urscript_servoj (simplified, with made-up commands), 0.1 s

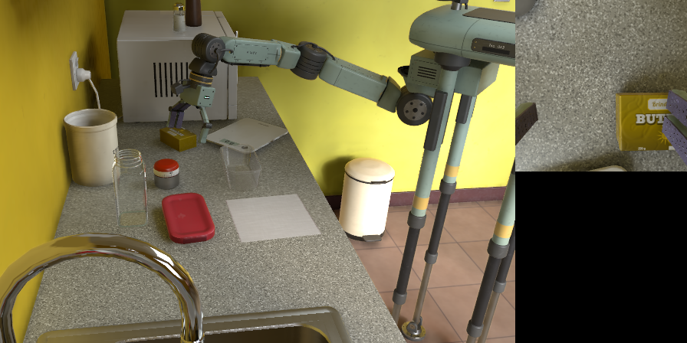R joints -26 109 -91 50 -74 84 -1, 641 589 57, 7 29 -95, 98 -19 1, 120. Torso joints 584. Camera -315 1574 647, 52 -72 -46, -80 -60 4
servoj([-0.4557, 1.9094, -1.5951, 0.8725, -1.2944, 1.4626, -0.0251])
rq_move(0)
set_torso([0.584])

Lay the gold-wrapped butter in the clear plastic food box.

servoj([-0.4622, 1.9029, -1.5938, 0.7491, -1.2867, 1.5092, -0.1384])
